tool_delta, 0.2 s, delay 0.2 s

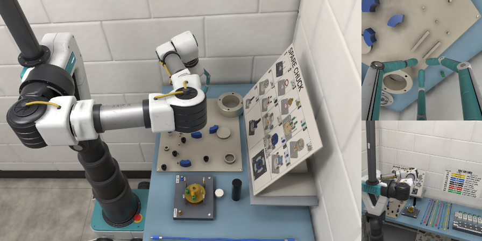R -10 992 971, 14 98 13, -13 -11 99, 20, tips 0 -16 200, 14 9 199, -14 8 200. Base. Camera 1073, -7 76 64, 100 9 0

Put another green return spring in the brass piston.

R475594529500491506500t500500500i500500500m500500500
